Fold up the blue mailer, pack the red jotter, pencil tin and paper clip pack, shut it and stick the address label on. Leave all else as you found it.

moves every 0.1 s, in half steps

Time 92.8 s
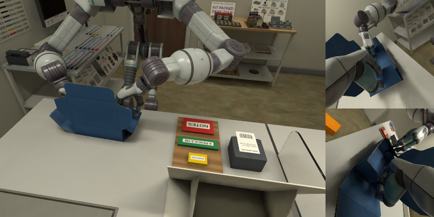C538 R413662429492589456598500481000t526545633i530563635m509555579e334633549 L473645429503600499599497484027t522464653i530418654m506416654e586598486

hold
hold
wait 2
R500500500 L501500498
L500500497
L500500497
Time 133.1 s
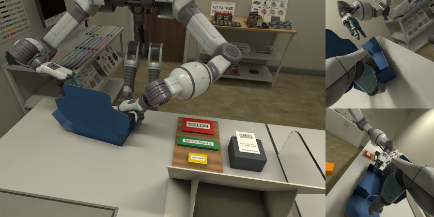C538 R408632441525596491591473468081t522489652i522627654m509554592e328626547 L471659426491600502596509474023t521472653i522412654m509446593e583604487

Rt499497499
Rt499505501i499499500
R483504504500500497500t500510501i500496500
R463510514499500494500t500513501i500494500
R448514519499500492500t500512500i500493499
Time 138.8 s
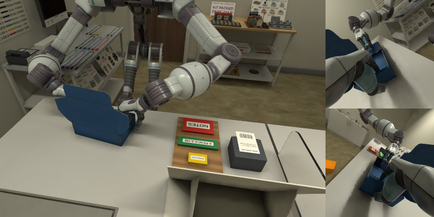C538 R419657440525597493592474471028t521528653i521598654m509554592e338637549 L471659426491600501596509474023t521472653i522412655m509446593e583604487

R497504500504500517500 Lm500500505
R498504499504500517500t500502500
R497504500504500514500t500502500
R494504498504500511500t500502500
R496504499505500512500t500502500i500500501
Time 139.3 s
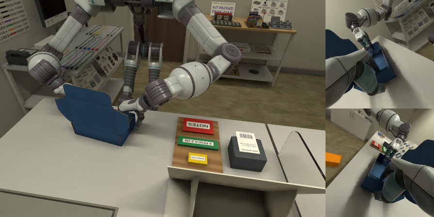C538 R417658441513599496594487470025t521531653i521599654m509554592e337633545 L471659426491600501596509474023t521472653i522412655m509446593e583604487

R496504499504500511500t500502500
R497504497502500507500t500502500
R498504499t500502500
Rt500502500
Rt500502500
Rt500502500 Lm499499504
Rt500502500
hold
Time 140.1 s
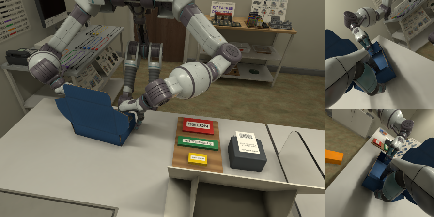C538 R417658441508600497595491470021t522536653i521600655m509554592e336632543 L471659426491600501596509474023t521472653i522412655m508446592e583604487

Rt500502500 Lm500499504
Ri500499500
hold
Rt499501500
Rt499502500
R501508498
R501510498t500502500
R503512500t500502500
hold
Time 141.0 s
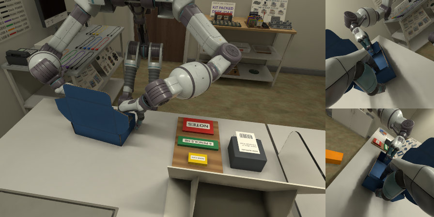C538 R417658441508600497595491470017t521539653i521599655m509554591e336632543 L471659426491600501596509474023t521472653i522412655m508446592e583604487

Rt500499500i500498500
R500512500t501503499i501493500m499500500
Rt501504499m500500499
Rm500500499
R497510500t501504499i501495499m500500499
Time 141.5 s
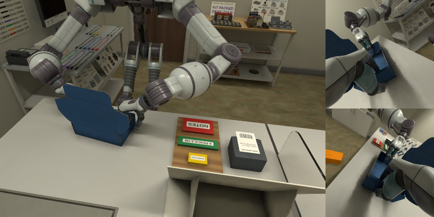C538 R417658441508600497595491470016t521540653i521597655m509555590e337632543 L471659426491600501596509474023t521472653i522412655m508446592e583604487

hold
R496510502
hold
hold
hold
Lm500500505
hold
hold
Lm500500504
R496508499
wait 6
R494506501501500496500
R493502499499500494500
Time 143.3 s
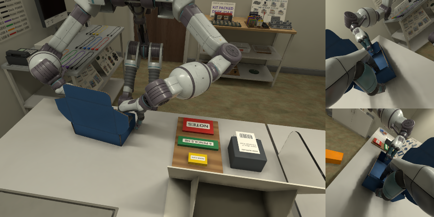C538 R417658441509600497595491470016t522540653i521598654m508555589e336632543 L471659426491600501596509474023t521472653i522412655m509446593e583604487

R493500499498500493500i501494500
R496500499498502493500t500503499
R496504499
R498508499501500498500
R498512499 L500518500
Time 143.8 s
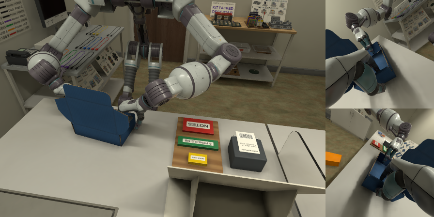C538 R416658441513599496594487470013t522542652i522597655m508555589e336633545 L471659426491600501596509474023t521472653i522412655m509446592e583604487

R498516499502500501500t500501500
R498520499
R498524499502500501500m500499501 L503520500
Rt500502500
hold
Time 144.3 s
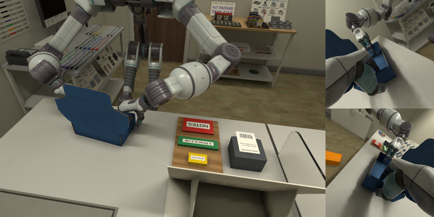C538 R417659441512599495595487470013t522542653i522595654m508555586e336633545 L471659426491600501596509474023t521472653i522412655m509446592e583604487

Lm500499504
R496522499
hold
Lm499499505
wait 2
R496508499 Lm500500505
R496496499501500496500
R493496499497500485500
R493498499493500476500t500503499i500495499
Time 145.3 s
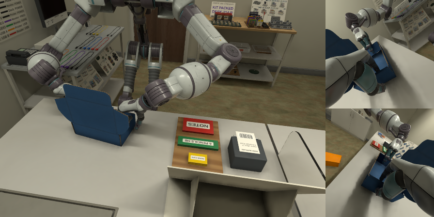C538 R416658441516599495594483470012t522542653i522595654m508554589e336634546 L471659426491600501596509474023t521472653i522412654m509446592e583604487

R494500501493500474500
R496502499493502474500i500496500
R497508497t500503499
R500514497498500496500t500504499
R503518497i501496499
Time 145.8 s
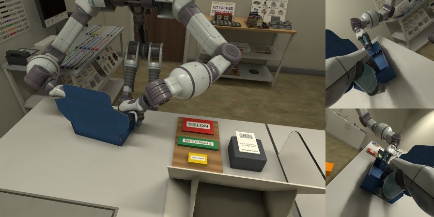C538 R416658441532594490590466471009t522543652i522593654m508554589e337638553 L471659426491600501596509474023t521472653i522412654m509446592e583604487

R503520497503500503500t500504499
R503520497504500508500i500496500m500500499
R505522497504500511500i500497500 Lm500500506
R505524497505500512500
R505524497507500514500
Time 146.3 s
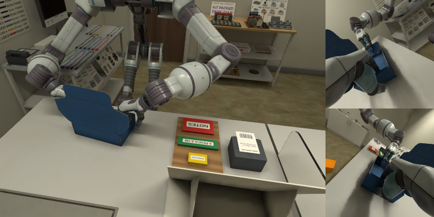C538 R416659441526596491592473471007t522544652i522590654m508555585e337636551 L471659426491600501596509474023t521472653i522412654m509447593e583604487

R505526497507500514500t500504500i500497500 Lm499499505
R505528497508500512500t501505499i501496499
R507530498508500512500t501507499i501495500
R505532497507500511500t501509498i501494499
R505530497505500507500i501494500m500500503
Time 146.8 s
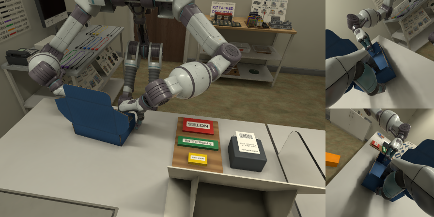C538 R416659441514599494594484470004t522545652i523586654m509555583e336634546 L471659426491600501596509474023t521472653i522412655m508447593e583604487

Rt501510497i501495499
R504530498t501511497i501494499 L500520500
Ri501494499
Rt501512496i500493498m500499503 Lm500498504
Rt501513496i501492498
Rt501514495m500500502
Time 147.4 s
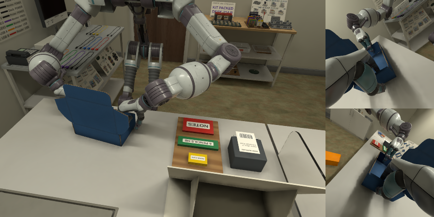C538 R416659441513599494594486470003t522546652i523584653m509555582e336634546 L471659426491600501596509474023t521472653i522412655m508446592e583604487

R504532498506500502500t501515495i501491498 Lm500499505
R507534498t501516495i501490498
R507534498506500502500t502517495m500499502
R507536498505500504500t502518494i502489497 L501520498
R507538498506500505500i502488497m500499502 L501522498
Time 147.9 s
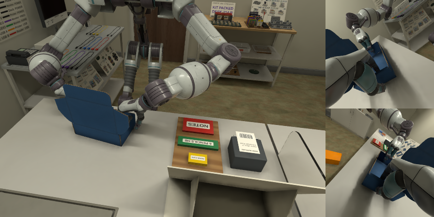C538 R416660441510599495595489470003t522546652i523582653m509556581e337633544 L471659426491600501596509474023t521472653i522412655m508446592e583604487

R507540498t502519493i502488497m500499502
R507540498506500502500t502520493i502487497m500499502 Lm500500506
R507542498506500505500t502521492m500499502
R507544498t502522492i502486496
R507544498506500502500t502523492i502486496m500499502
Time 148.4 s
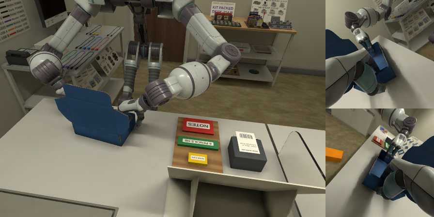C538 R416660440506600496595494469002t522546652i523580653m509556580e337632542 L471659426491600501596509474023t521472653i522412654m509446592e583604487

Rt502523491i502486496m500499502
R506544499t503524491i503485496
Rt503525490i503485495m500499502
Rt503526490i503484495m500499501
Rt503527489i502483494
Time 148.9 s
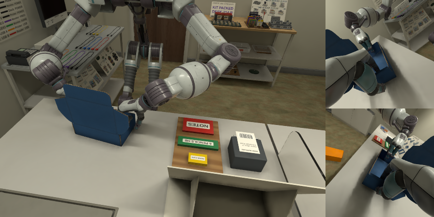C538 R416660440504600497595495469001t522546652i524579652m509557579e337632542 L471659426491600501596509474023t521472653i522412654m509446592e583604487

Rt503528489
Rt503528488i503482494
Rt503529488i503481494 Lm500499505
R506540499t503530487i503480493m500499500
R504528498 L501520498
